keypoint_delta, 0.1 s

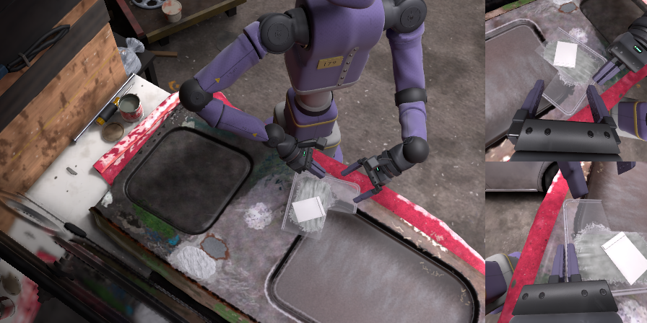R 221 1229 565, 75 58 -31, -24 -19 -95, 4. L 289 1170 502, -74 63 -26, -30 3 95, 68. Camera 1337, 1 90 44, 100 -1 0

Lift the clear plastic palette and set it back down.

R503501488492499477490501486 L500500500
